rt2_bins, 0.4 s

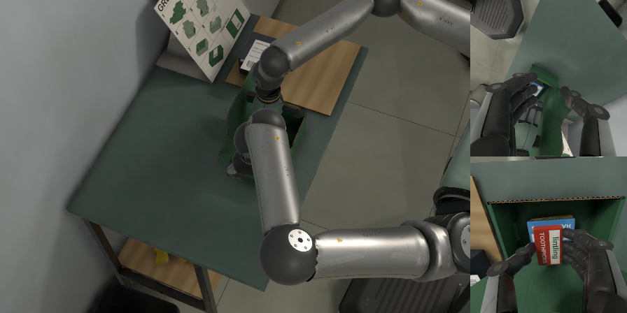R 596 -10 904, 0 -1 -100, -15 99 -1, 39, tips 0 -28 145, 23 29 146, 0 29 147, -23 28 147. L 532 188 1015, 12 -16 -98, 81 59 0, 36, tips 0 28 145, 23 -26 146, 0 -26 146, -23 -26 146. Base. Camera 139 826 2371, 29 -42 -86, -87 -49 -5

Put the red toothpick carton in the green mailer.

0 127 135 92 128 128 128 206 128 128 128 128 128 128 128 128 128 128 128 128 128 128 128 128 128 128 182 128 128 128 128 128 128 128 128 128 128 128 128 128 128 128
